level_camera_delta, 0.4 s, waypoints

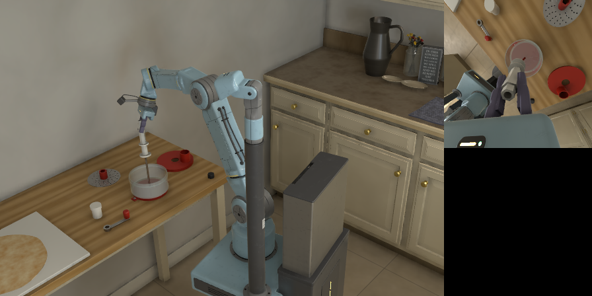R -352 950 1809, -30 92 -25, -32 15 94, 18. Base. Camera 1222, -2 50 86, 100 5 0

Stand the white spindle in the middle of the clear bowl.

R505530485514500505482 B500500500
